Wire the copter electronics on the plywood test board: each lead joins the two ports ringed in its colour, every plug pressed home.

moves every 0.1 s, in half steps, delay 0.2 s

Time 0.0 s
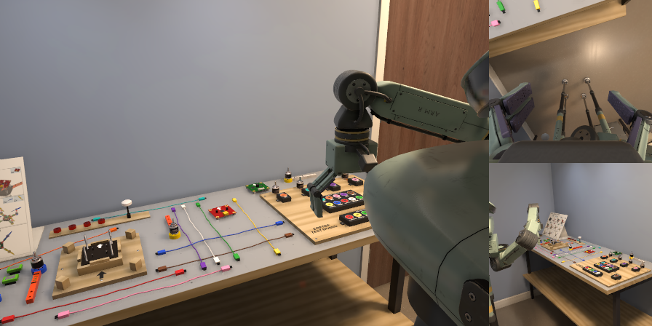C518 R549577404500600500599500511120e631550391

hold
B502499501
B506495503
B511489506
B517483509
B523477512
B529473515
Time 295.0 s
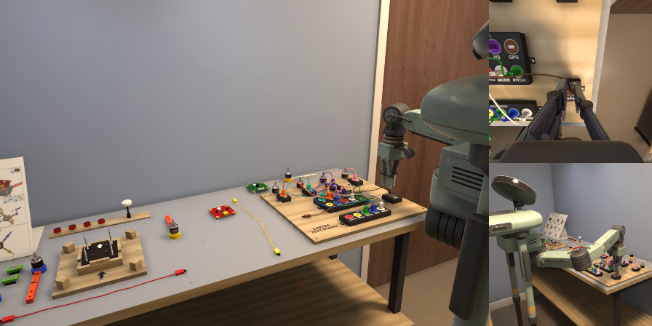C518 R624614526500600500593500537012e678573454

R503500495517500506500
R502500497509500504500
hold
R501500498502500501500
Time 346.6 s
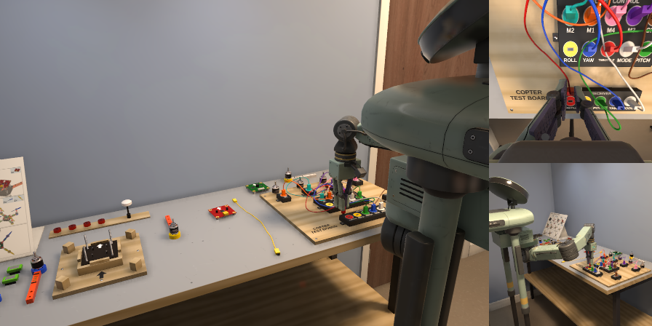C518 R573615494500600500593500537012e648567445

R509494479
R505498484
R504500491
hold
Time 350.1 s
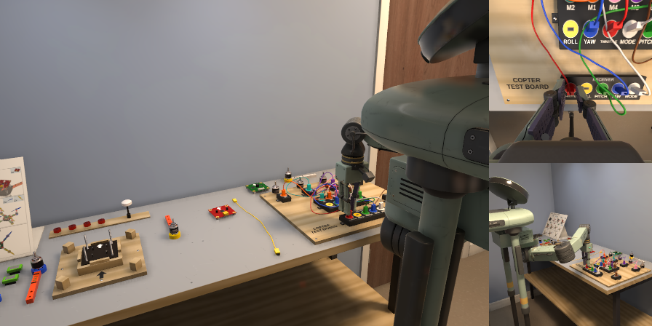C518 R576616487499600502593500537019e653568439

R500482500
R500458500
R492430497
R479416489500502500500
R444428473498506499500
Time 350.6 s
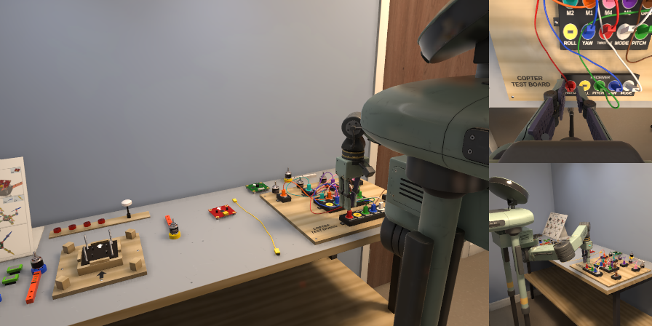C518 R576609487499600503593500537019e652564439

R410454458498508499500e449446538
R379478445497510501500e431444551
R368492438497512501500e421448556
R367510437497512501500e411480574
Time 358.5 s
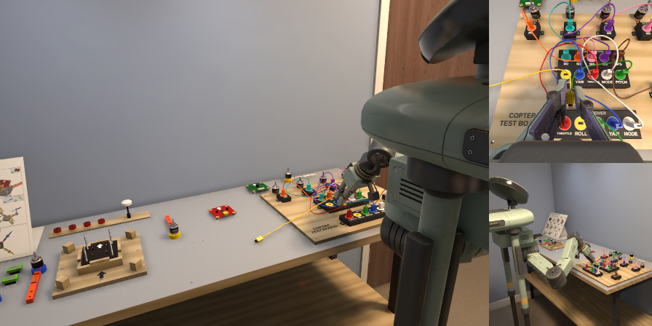C518 R575613498477579557593500538013e662599423

hold
hold
hold
hold
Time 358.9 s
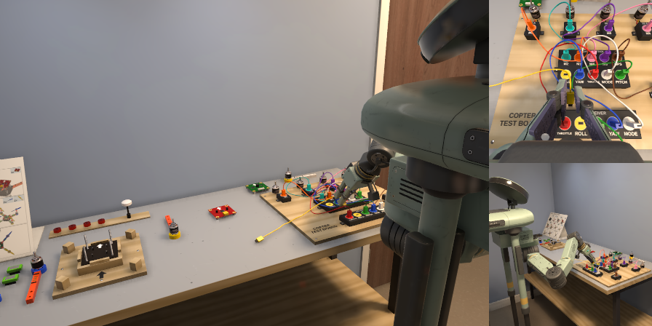C518 R575613498477579557593500538013e662599423

hold
hold
hold
hold
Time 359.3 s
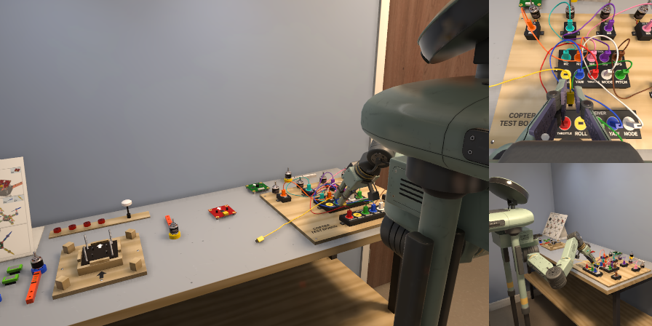C518 R575613498477579557593500538013e662599423

hold
R499524502
R499544502
R500544500
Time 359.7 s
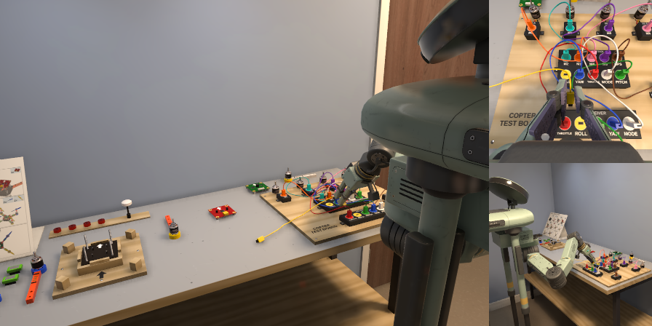C518 R575615499477579557593500538013e662600423

R501528498
R502508494
R504492491e501502496
R506482487497500498500
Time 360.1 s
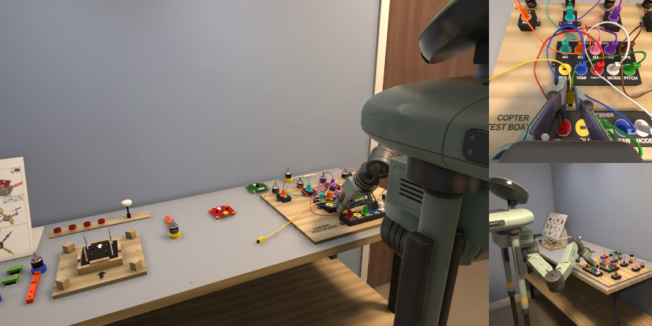C518 R575621498477579557593500538013e662604421

R507482486489500495500
R506490487470500488500
R504498491448500481500
R502502494434500473500
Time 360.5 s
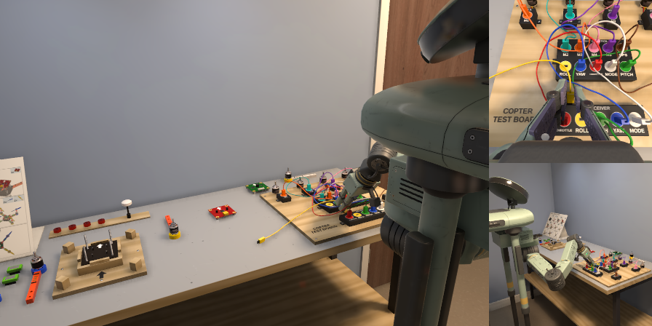C518 R576618496480585550593500537013e662598424

R499504497432500472500
R499504497446500477500e447410573
R500502500464500486500e466420538
R503500499483500494500e483440511
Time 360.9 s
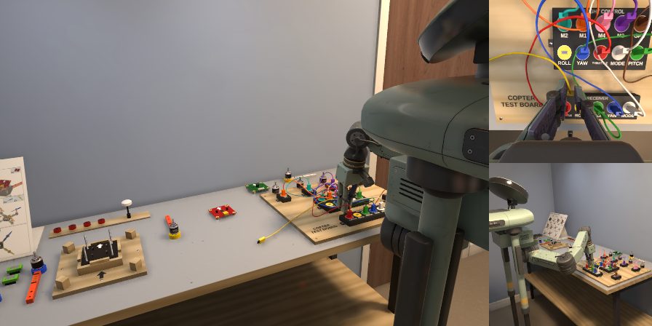C518 R576619495497600508593500538013e652580443

R502496501494500498493
R499488502500500500494e497478498
R498476503500500500494
R499460502
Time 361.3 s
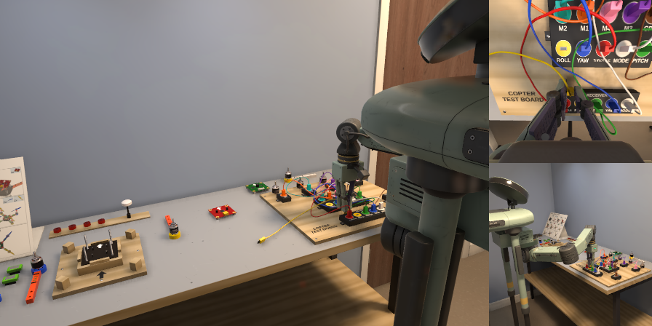C518 R576618495500600499593501538013e650571445

R499446502
R495432508
R487428523
R472450551
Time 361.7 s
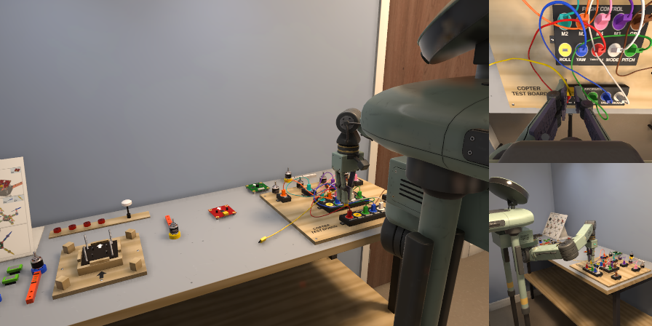C518 R576607496500600500593500537012e648565445

R457480573
R456512574
R467534557
R485540531
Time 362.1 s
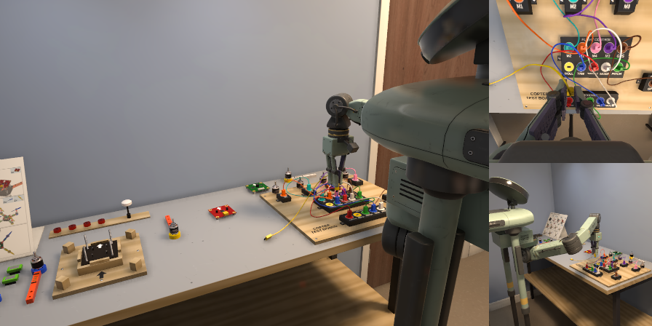C518 R568601508500600499593501538012e637561455

R495536511
R499524502
R500512500
hold
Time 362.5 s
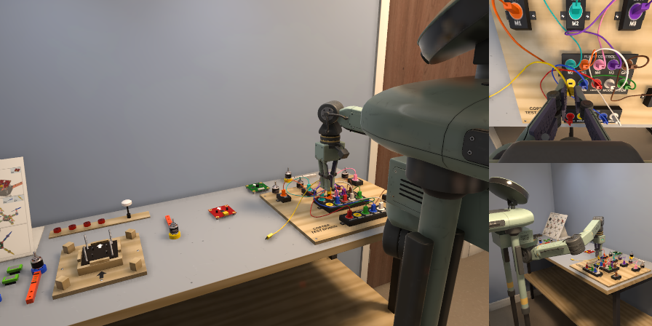C518 R566608513500600500593500538012e635565457

R501502498
hold
R500502500
hold
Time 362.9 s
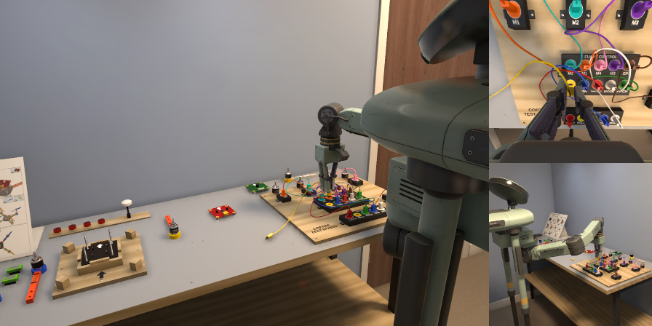C518 R566609512500600500593500538012e636565457

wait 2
R502512494502500501500
R505522489
R505524492
R501520498
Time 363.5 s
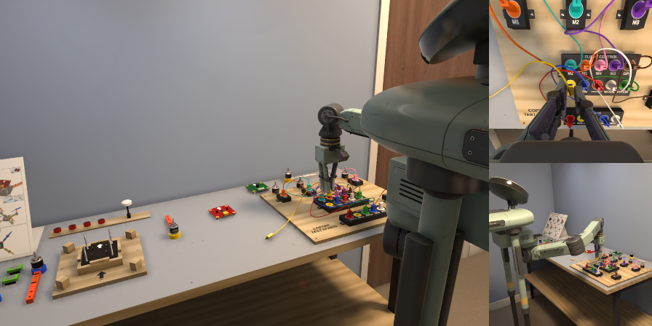C518 R566611512499600500593500538012e637566456

R499514502
R499510502
R499508502
R498508503
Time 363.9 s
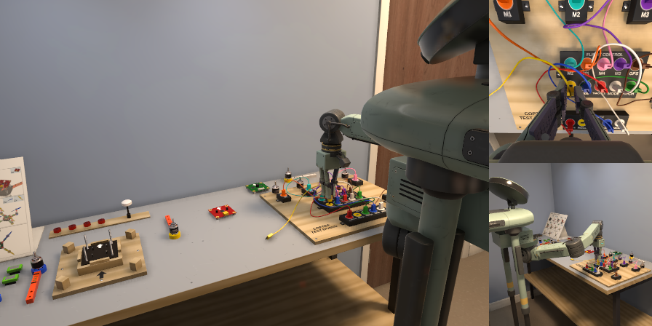C518 R567614511499600500593500538012e638568456

R499512502
R499516502
R499522502
R499524502
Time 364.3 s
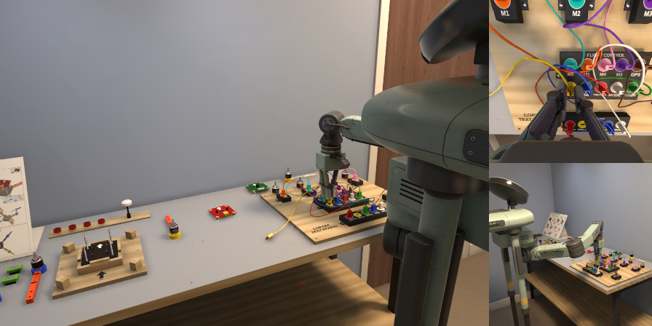C518 R567615511500600500593500538012e637569457

R499524502
hold
hold
hold
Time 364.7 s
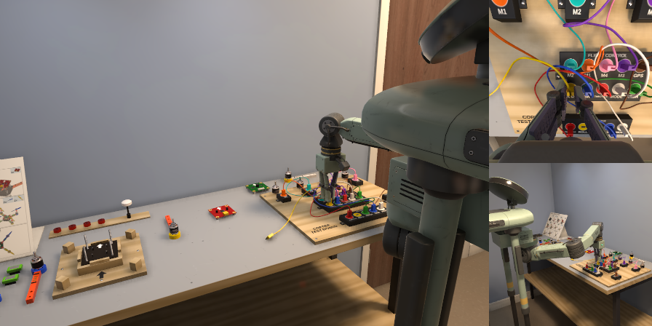C518 R567617511499600500593500537012e638569457

R500510500
R500502500
R500500500
R500498500
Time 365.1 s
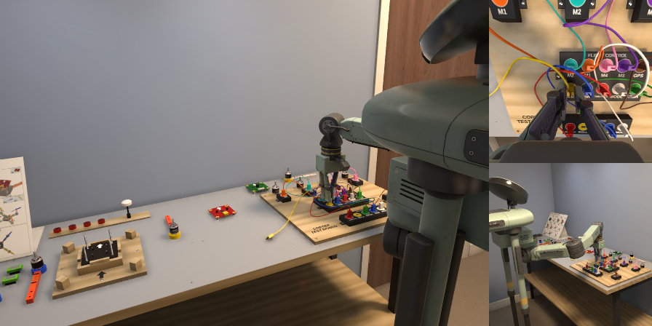C518 R567617511499600500593500537012e638569457

hold
hold
hold
R500498500500500500510
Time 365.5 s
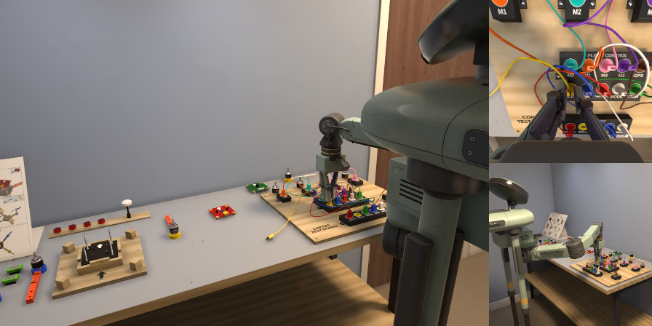C518 R567617511499600500593500537012e638569456

R500498500500500500507
hold
hold
hold
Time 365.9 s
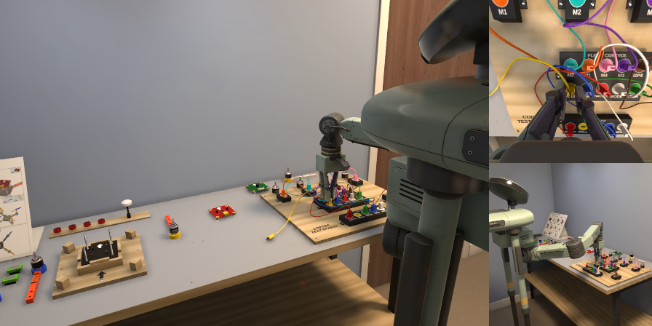C518 R567616511499600500593500537019e638569456

hold
hold
hold
hold
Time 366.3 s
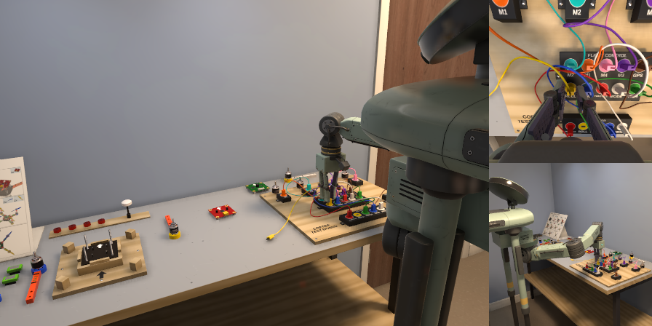C518 R567616511499600500593500537019e638569456

hold
hold
hold
hold
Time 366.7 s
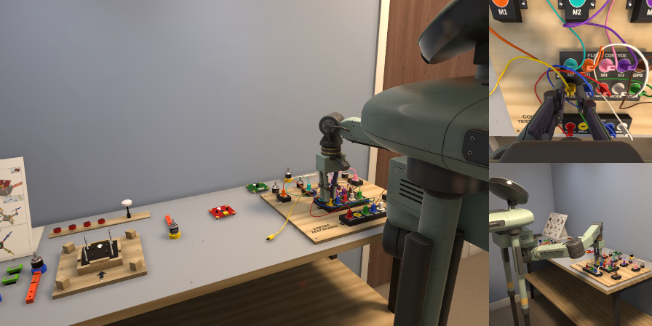C518 R567616511499600500593500537019e638569456

hold
hold
hold
hold
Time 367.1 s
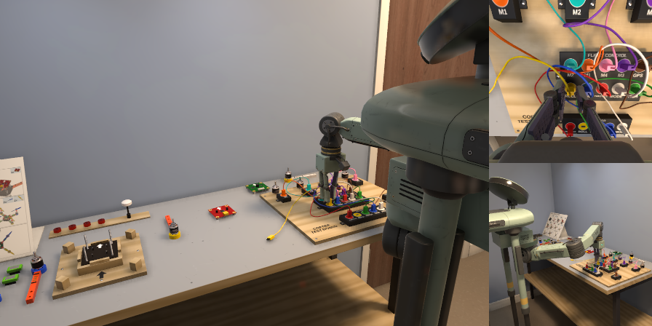C518 R567616511499600500593500537019e638569456

hold
hold
hold
hold
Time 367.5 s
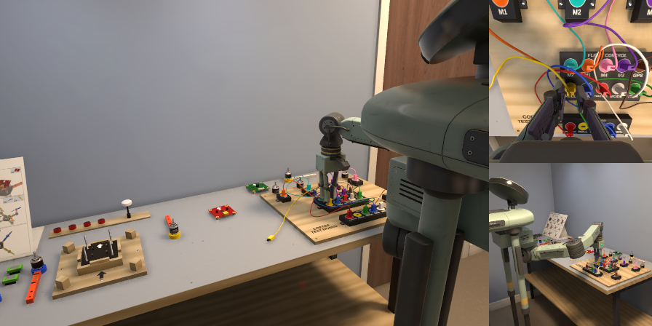C518 R567616511499600500593500537019e638569456

hold
hold
hold
hold
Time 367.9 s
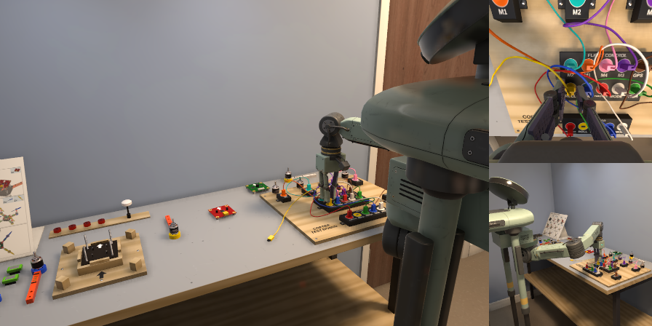C518 R567616511499600500593500537019e638569456

R500484500
R498462499
R495432497500504500500
R485416490500508500500
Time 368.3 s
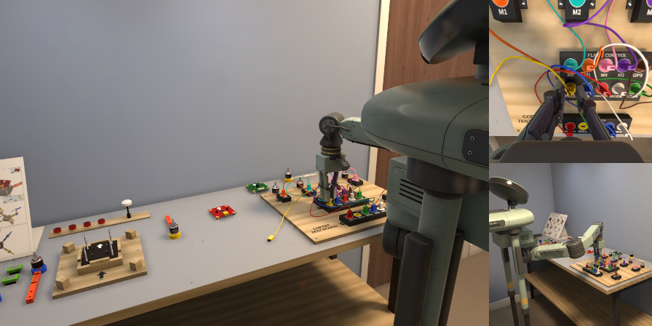C518 R567614511499600500593500537019e637567456

R459428471500522500500
R430450450500538500500
R403474432500550500500
R391490422498558499500e449450517
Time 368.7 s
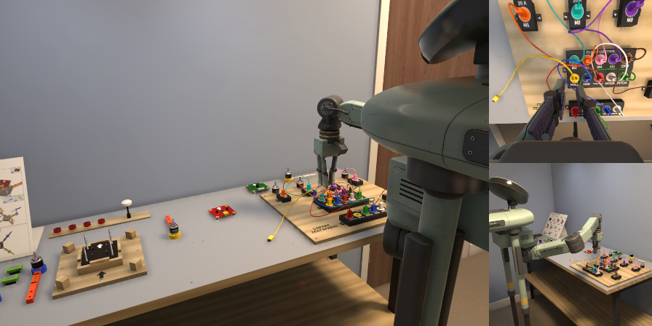C518 R561600507499600501596501527019e633558457

R391510422498558499500e445456519
R396528425500556500500e443472522
R410552437499550502500e448516535
R420568443499544502500e450530539
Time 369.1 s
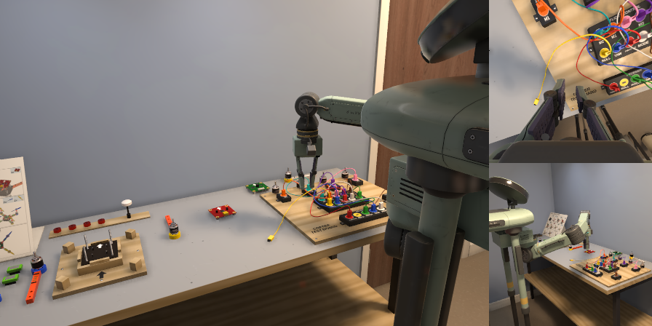C518 R539599491501600501599499487019e621550461

R427576450499538502500
R435572453499534502500
R452554464499526502500
R471532479499516502500
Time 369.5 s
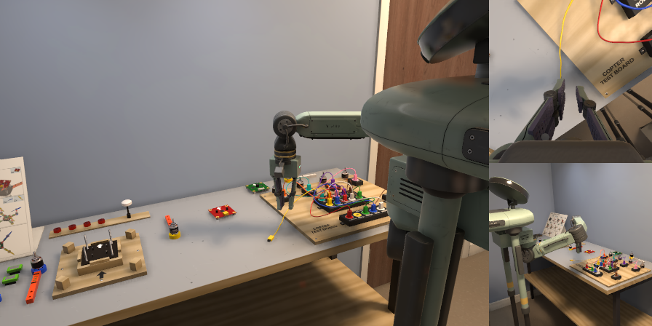C518 R523612480501600501591499458019e610554468

R487516491499508502500
R492508495499506502500
R495504497
hold
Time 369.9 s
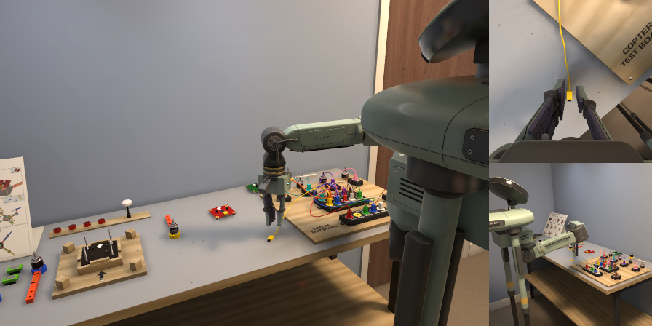C518 R517619476500600500586500449019e607555470

hold
hold
hold
R495518492500496500500
R489534483500494500500
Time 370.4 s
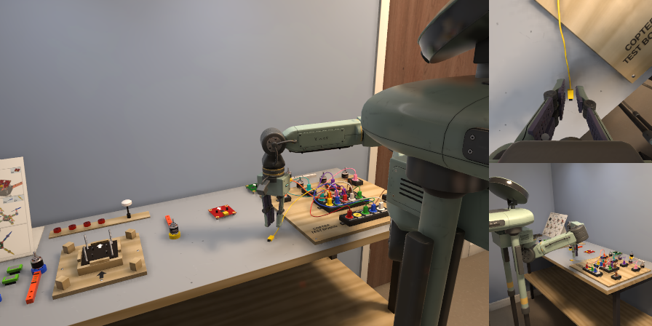C518 R516619475500600500585500448019e607555470

R489542483500494500500
R494532491
R498522496
R500514500
